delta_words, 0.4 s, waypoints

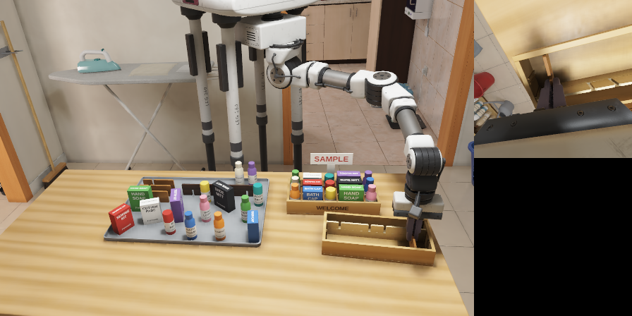R 408 718 810, 1 100 -1, -97 1 24, 4. Base. Camera 759, -4 49 87, 100 7 0

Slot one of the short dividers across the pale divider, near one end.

R right 0 tipaway 1 open 15 B500500500
